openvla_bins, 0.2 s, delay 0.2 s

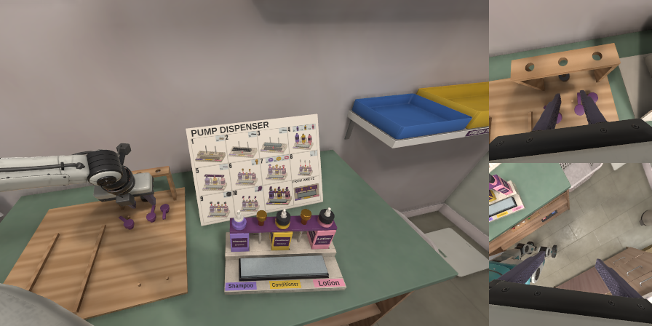R 470 190 69, 0 79 62, 90 27 -34, 128. L -324 126 671, -11 45 89, 97 -13 19, 49. Base. Head 26 38. Camera 579, 0 -79 -62

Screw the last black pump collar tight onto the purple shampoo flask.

128 128 128 128 128 128 255 123 124 136 128 128 128 97 128 128 128 128 128
